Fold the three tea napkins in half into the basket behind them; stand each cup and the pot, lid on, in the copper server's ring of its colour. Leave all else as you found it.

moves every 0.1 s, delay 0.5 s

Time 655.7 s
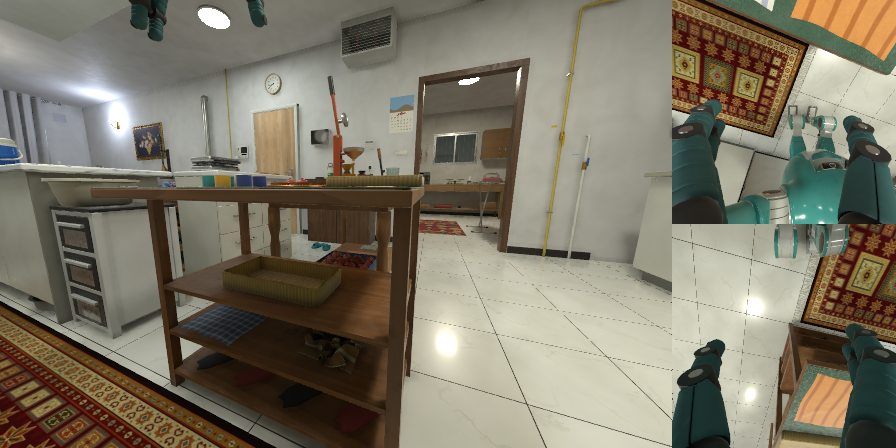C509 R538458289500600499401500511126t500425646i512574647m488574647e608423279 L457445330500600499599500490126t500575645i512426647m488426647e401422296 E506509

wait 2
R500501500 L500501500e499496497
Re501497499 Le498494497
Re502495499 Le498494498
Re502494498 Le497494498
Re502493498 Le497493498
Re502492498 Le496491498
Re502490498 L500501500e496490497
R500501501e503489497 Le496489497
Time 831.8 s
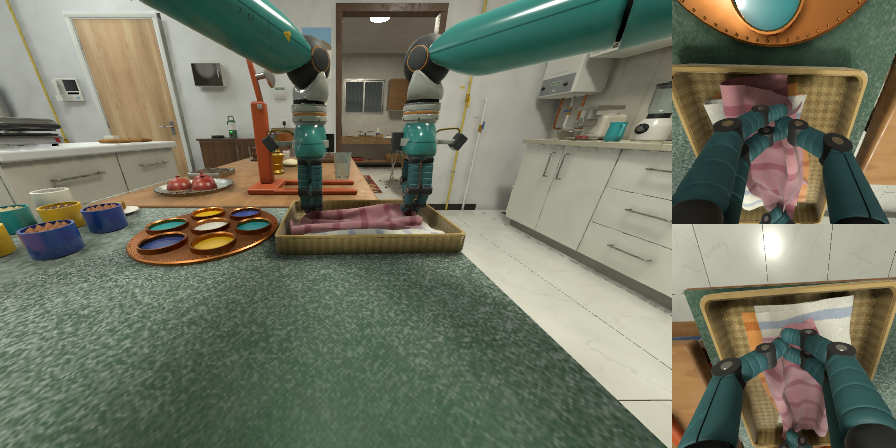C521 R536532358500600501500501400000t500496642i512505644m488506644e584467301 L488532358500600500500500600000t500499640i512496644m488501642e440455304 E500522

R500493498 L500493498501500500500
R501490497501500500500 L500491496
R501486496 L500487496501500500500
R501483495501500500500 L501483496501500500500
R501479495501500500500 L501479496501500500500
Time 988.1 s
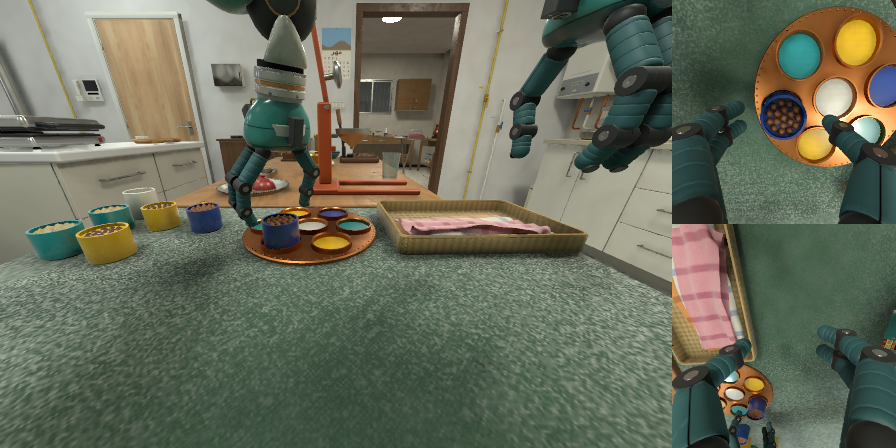C522 R552508306500600500500500400071t500455645i512544646m488544647e618454272 L473528334484597516571500570083t500551645i512450646m488450647e419443295 E500522

L474499514
L473501514
L473500514
L473500513
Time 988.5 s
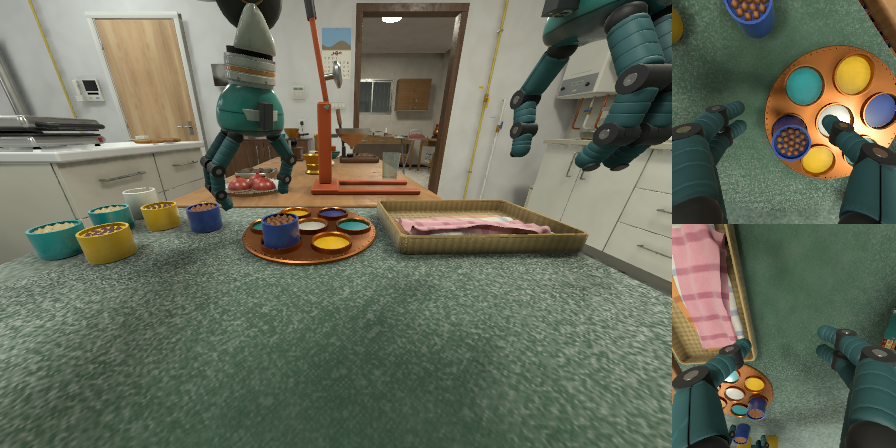C522 R552508306500600500500500400071t500455645i512544646m488544647e618454272 L462526340484597516571500570083t500551645i512450646m488450647e412442292 E500522

L475500512
L477501512
L479503511
L482506509
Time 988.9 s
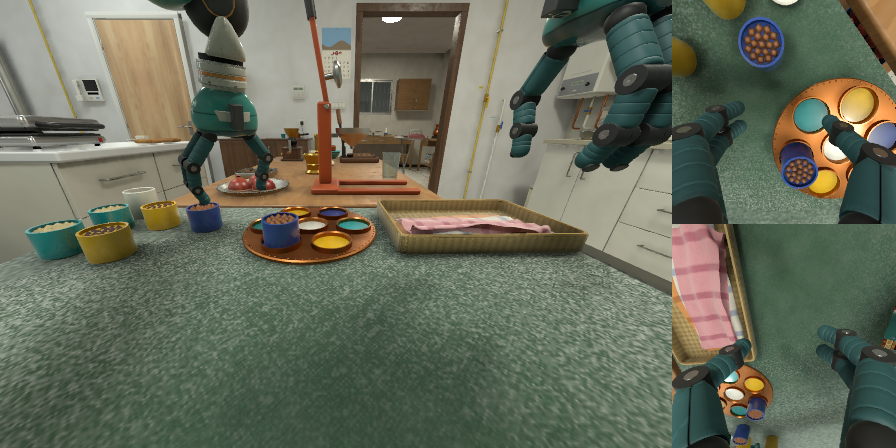C522 R552508306500600500500500400071t500455645i512544646m488544647e618454272 L450526346484598516571500570083t500551645i512450646m488450647e406444290 E500522

L486507508
L489507506
L492505504
L495504502
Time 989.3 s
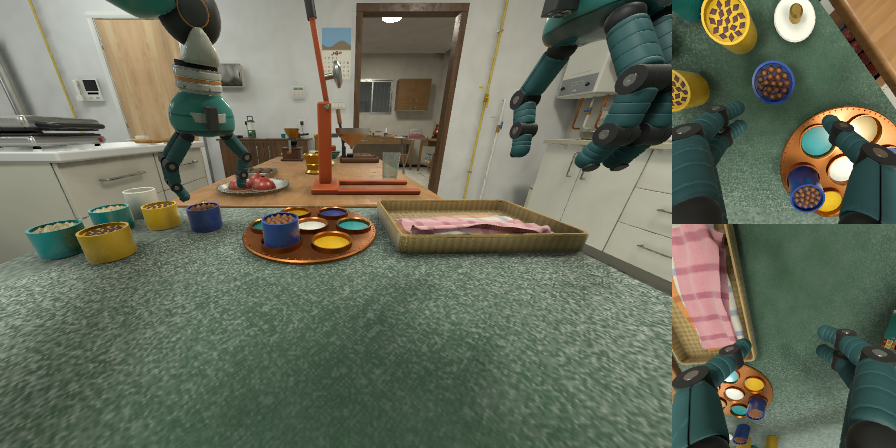C522 R552508306500600500500500400071t500455645i512544646m488544647e618454272 L439526351484598516571500570083t500551645i512450646m488450647e402446289 E500522

L498502502
hold
L500500500
hold
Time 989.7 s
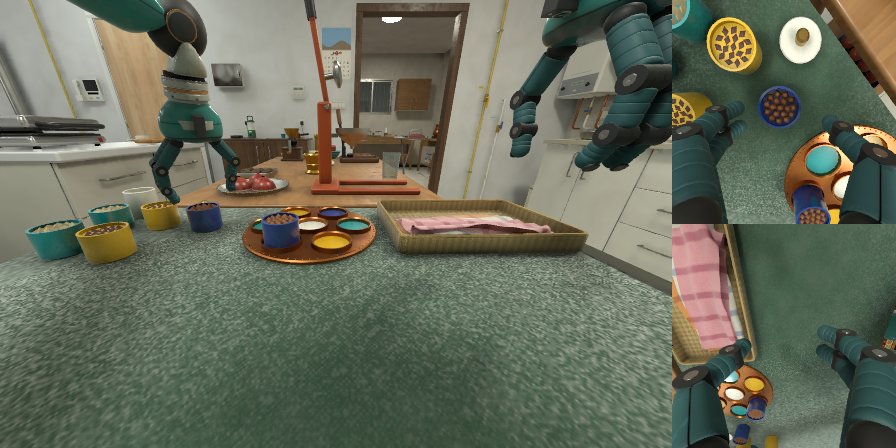C522 R552508306500600500500500400071t500455645i512544646m488544647e618454272 L433529354484598516571500570083t500551645i512450646m488450647e400448288 E500522

hold
L500501500
L500503499
L500506498
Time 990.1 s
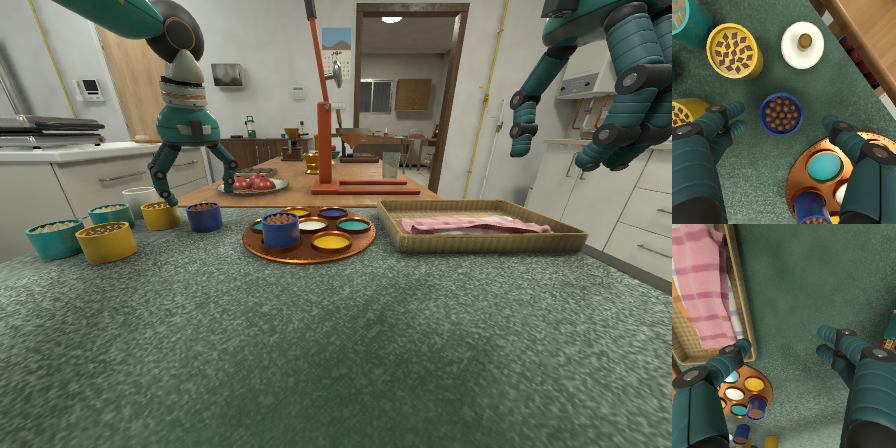C522 R552508306500600500500500400071t500455645i512544646m488544647e618454272 L432530355484597516571500570083t500551645i512450646m488450647e400448289 E500522

L500508498
L500510499
L500512499e501502501
L500513499e503501502
L501512500e501504501
L501511500
